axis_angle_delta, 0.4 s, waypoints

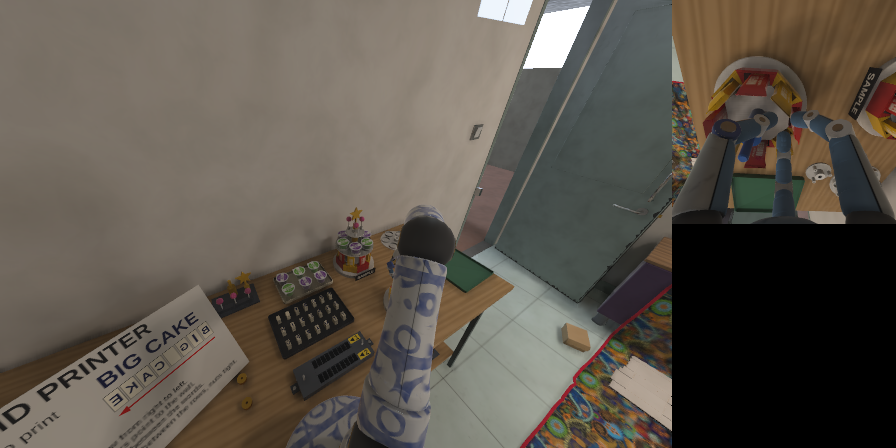R 413 -402 136, 3 4 -100, 93 -36 1, 19, tips 0 -17 147, 15 9 147, -15 8 147. Base. Camera 17 107 770, 73 -42 -55, -50 -87 0

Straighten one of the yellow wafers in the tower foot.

position: -0.8 0.9 -0.6; rotation: 0.09 -0.14 0.99 11.9; gripper: 1.9; thumb: 0.0 0.1 0.0; index: 0.0 0.0 0.0; middle: 0.0 0.0 0.0
base: 0.0 0.0 0.0
